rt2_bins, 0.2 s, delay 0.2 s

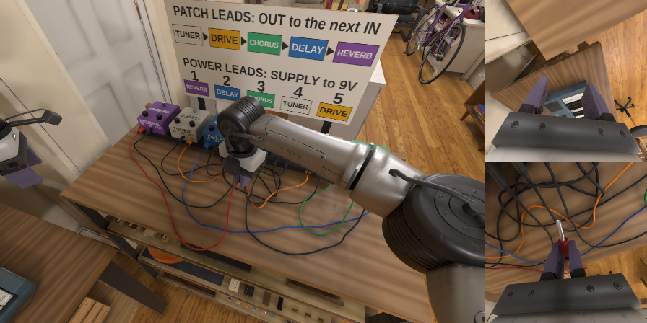R 566 99 96, 0 -1 -100, -39 -92 0, 12. L 430 561 149, 0 0 -100, -67 -74 0, 59. Base. Camera 238 19 515, 66 16 -73, 23 -97 0

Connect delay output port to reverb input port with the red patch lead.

0 128 128 128 128 128 128 254 128 128 128 128 128 128 94 128 128 147
